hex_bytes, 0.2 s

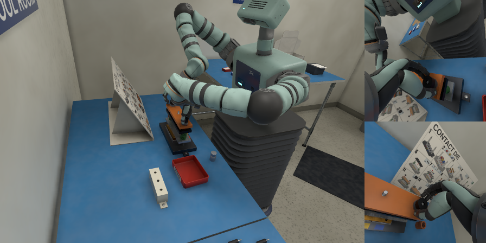R -9 466 911, 0 100 0, -100 0 5, 34, tips 13 16 105, 20 63 105, 5 63 105. L 46 467 762, 0 100 -1, -29 -1 -96, 35, tips 13 -16 104, 20 -63 105, 6 -63 105. Base. Camera 619, 4 53 85, 100 -7 0

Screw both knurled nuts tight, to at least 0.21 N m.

8007F97FF80F81229A93D8008008008008008008008008007FC80C8047FD80A2A391E800800800800800800800800800800800800
